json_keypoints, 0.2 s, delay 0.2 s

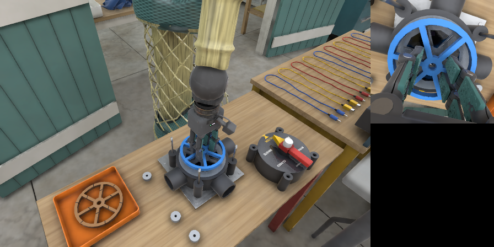R 521 -613 119, 0 -1 -100, -26 -97 1, 37. Camera 750 -975 645, -45 55 -71, 77 63 0
{"arm": {"points": [520.9, -612.1, 239.2, 528.4, -585.1, 119.1, 513.5, -640.4, 119.4]}}

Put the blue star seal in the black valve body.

{"arm": {"points": [521.5, -611.9, 232.1, 528.5, -587.7, 111.9, 514.9, -637.4, 112.2]}}
